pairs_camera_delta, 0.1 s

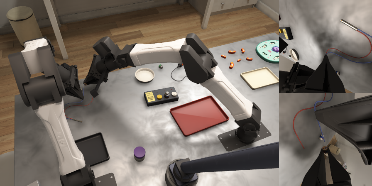R -222 -44 903, -72 21 66, -68 -41 -61, 11. L -230 16 848, 56 43 70, -83 31 47, 0. Camera 719, 1 -64 -77

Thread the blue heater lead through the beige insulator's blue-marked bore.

R: position x=+0 y=+0 z=+0 grip=-3 | L: position x=+1 y=-4 z=+4 rotation rx=+0.3 ry=+0.2 rz=+0.7
